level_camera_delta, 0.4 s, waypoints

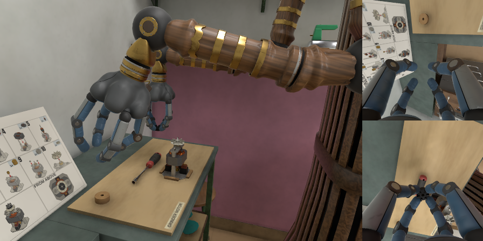R -82 309 1004, -1 100 1, 72 1 -70, 25, tips 0 -22 178, 23 -1 179, 2 23 178, -21 0 178. L -174 223 544, -42 91 2, 81 36 47, 43, tips 0 31 179, 31 0 179, 0 -31 179, -31 0 179. Base. Camera 471, 1 27 96, 100 -4 0

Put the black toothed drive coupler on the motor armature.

R553477428499499499485t500512494i480499489m498481490r519500490 L500500500500500500501t500500500i500500500m500500500r500500500 B500500500
